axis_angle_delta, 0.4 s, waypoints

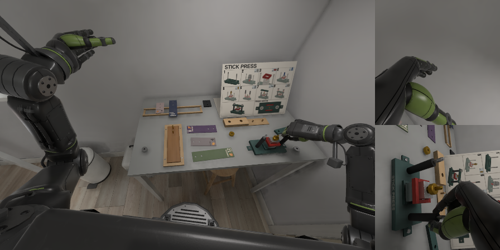R 466 -424 91, 38 -20 -90, 49 87 1, 5, tips 15 32 124, 16 59 126, 7 45 63, -10 42 56, -22 42 51. L 492 299 457, 85 -53 -5, -53 -85 4, 96, tips 15 12 123, 21 -106 124, 4 -106 125, -13 -107 122, -28 -104 102. Base. Camera 98 7 577, 63 6 -77, 10 -100 0

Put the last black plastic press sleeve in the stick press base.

right position: 0.0 0.0 0.1; rotation: -0.75 0.66 -0.02 0.8; gripper: 0.8; thumb: 0.0 -0.3 0.0; index: 0.0 0.3 0.0; middle: 0.0 -0.1 0.1; ring: 0.0 0.0 0.0; little: 0.1 0.0 0.0
left position: 0.0 0.0 0.0; rotation: -0.82 -0.51 -0.26 0.1
base: 0.0 0.0 0.0
